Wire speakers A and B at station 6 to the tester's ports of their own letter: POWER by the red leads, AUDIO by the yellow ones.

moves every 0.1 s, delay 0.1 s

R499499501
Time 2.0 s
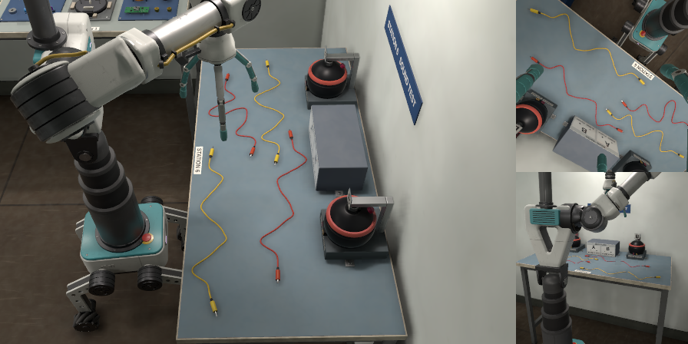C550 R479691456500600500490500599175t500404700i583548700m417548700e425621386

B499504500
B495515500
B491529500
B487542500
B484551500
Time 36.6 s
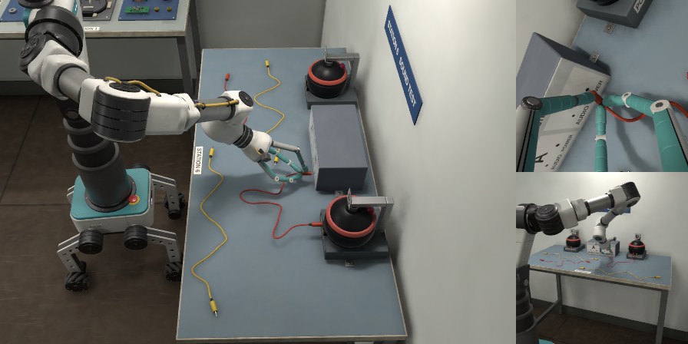C550 R531769471574567498433574502010t500482699i507504698m492503698e434660421

R504498502
R504498501
hold
hold
hold
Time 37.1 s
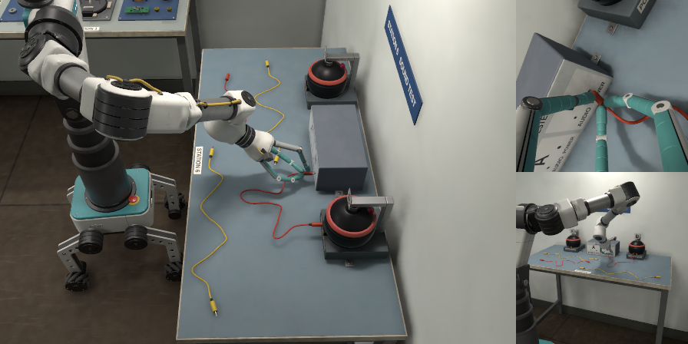C550 R532769471574567498433574502011t500482699i506506698m492504698e435660422

R504497500
R506496500
R508495500
R509495500
R510495500
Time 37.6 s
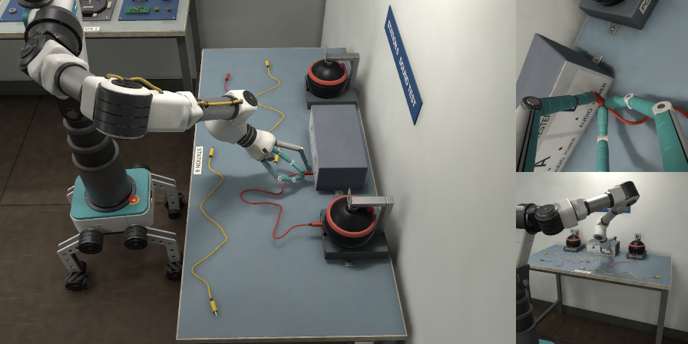C550 R533769471574567498433574502013t500482699i506508698m492506698e435659423

R511495500m509494496
R512494500i490493496m509492496
R512494500m509490496
R511495500i491491496
R510496500i491492496m509492497
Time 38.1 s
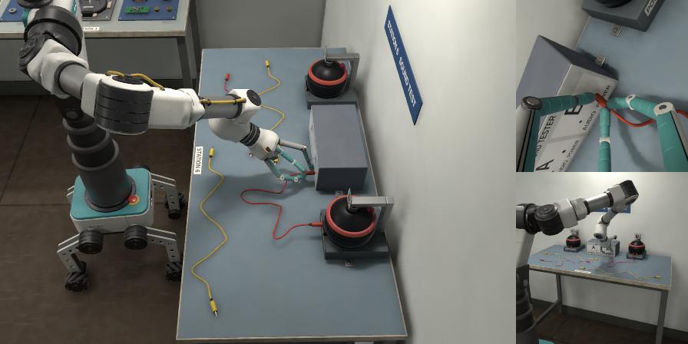C550 R535768471574567498433574502015t500482699i506510698m492509698e436658424

hold
hold
R503499500
R498501500
R494502500
R492503500
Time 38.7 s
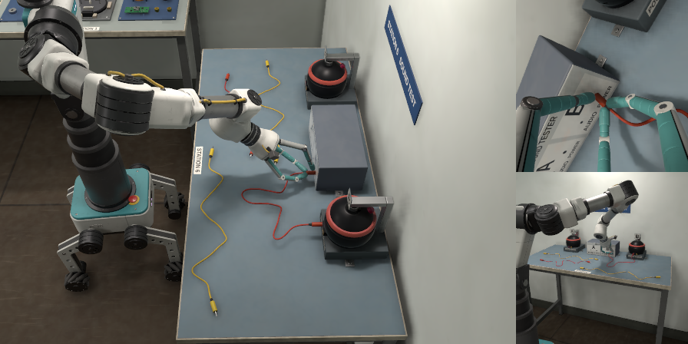C550 R535768471574567498433574502013t500482699i507509698m493508698e436659424

hold
R495500501
Ri491499497m509500497
R497499501m509500498
Rm510499497
Rm512498496
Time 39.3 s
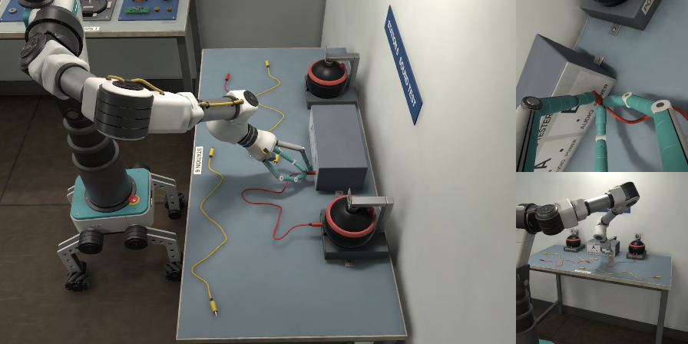C550 R533769471575567498433575502010t500482699i507505698m493503698e435660423

Rt500501500i510505502m492507502
R497499500i511505502m490508502
R496497500i512506502m489509502
R496494500i503501501m496503501
R493489499500501500500i498499500m501499500e495494498
R489483497500504500500
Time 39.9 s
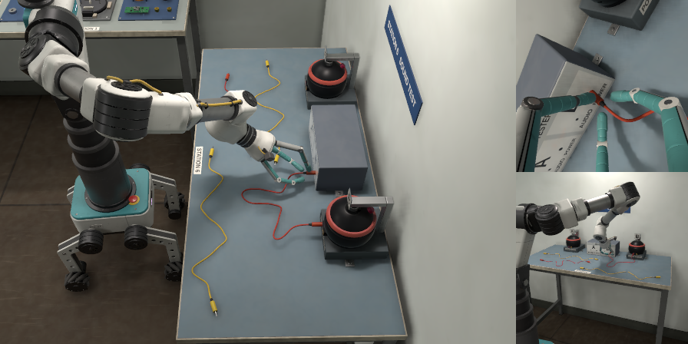C550 R533769471574567498433574502026t500483699i518510700m482511700e434660422

R483478492500507501500
R477476485499511501500m501499500
R471476475499513501500
R465477467500514501500
R462479460500514501500e456504470
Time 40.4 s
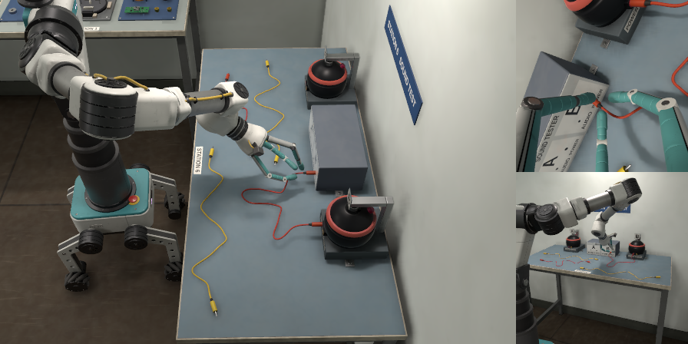C550 R525761466573567490433574509021t500483699i515508700m485509700e428656418

R459483455500515501500e451511468
R459487453500515501500e447520467
R460491452500515501500e443531466
R462494455500514501500e446533471
R466497460500512501500e458513483
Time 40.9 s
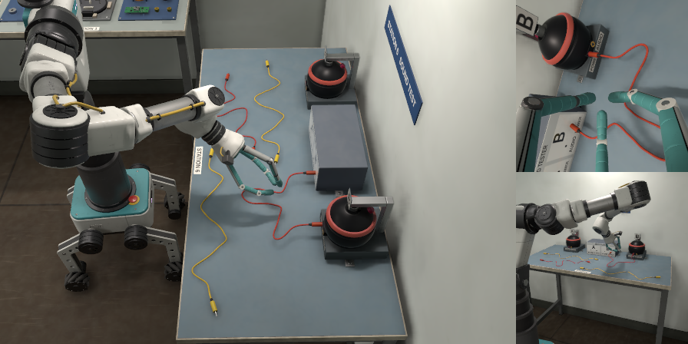C550 R509754446569568476436573523021t500483699i515508699m485509700e407661405

R469499463499512501500e472486495
R468500460499512501500e477467503
R465502455499514501500e479460507
R462504450500515501500e479461509
R460507449500515501500e481465509
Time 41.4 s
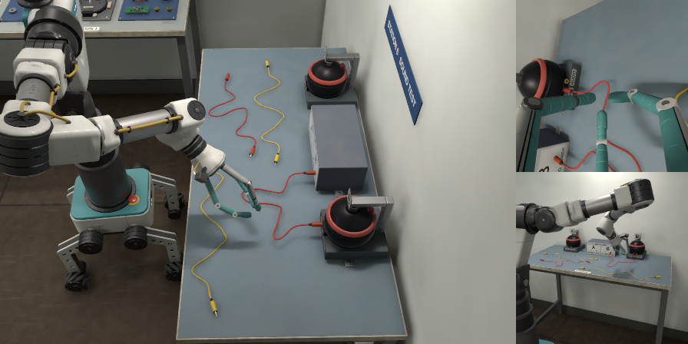C550 R495755428563569464440572534021t500483699i515508699m485508700e393657402

R461510448500515501500e483472508
R461512449500515501500e486479507
R462515451500515501500e488488504
R464518453500515501500e492493502
R467519459500515501500
